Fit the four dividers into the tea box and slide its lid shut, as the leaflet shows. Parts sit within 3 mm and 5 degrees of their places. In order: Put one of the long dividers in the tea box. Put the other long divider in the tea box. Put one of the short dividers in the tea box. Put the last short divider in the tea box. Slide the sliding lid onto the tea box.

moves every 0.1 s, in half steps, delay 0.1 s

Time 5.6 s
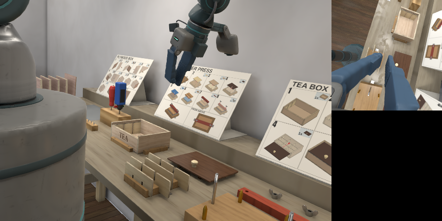C513 R509526448474591533578500563013e472399388

R497496497
R495494495
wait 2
R498498499
hold
R498498499
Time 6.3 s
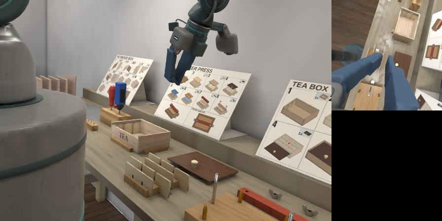C513 R509525448474591533578500563013e472398388

R498504499e502510501
R498514499e502520501
R497524497e502530501
R497532497e502538501
R497542497e505544503
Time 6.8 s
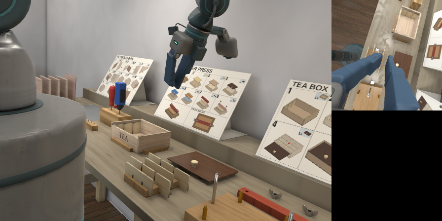C513 R509529448474591533578500563013e472402388

R498550499e508548506
R498546499e507546504
R498540499e503544503
R497536497e502542501
R497538497e502542501
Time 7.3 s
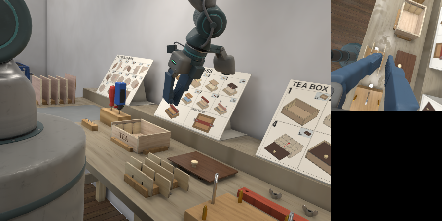C513 R509542448474591533578500563013e473413389

R498536499e502542501
R498538499e502542501
R498536499e502542501
R497538497e502542501
R498536499e502542501
